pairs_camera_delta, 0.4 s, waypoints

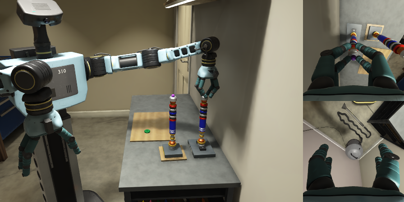R -269 148 587, 2 93 36, 74 -26 62, 112, tips 19 -66 131, 19 66 131, -19 66 131, -19 -66 131. L 253 -32 1016, 2 93 36, -99 8 -13, 7, tips 19 11 132, 19 -13 131, -19 -13 132, -19 14 131. Base. Camera 658, -2 -93 -36

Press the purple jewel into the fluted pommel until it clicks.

R: position x=+0 y=+0 z=+0 rotation rx=+0.0 ry=+0.0 rz=+0.1 | L: position x=+0 y=+0 z=+0 grip=-7 thumb thumb_x=+0 thumb_y=-7 thumb_z=-1 index index_x=+0 index_y=+8 index_z=-1 middle middle_x=+0 middle_y=+2 middle_z=-1 ring ring_x=+0 ring_y=-3 ring_z=-1 | base forward=+0 left=+0 turn_left=+0.0
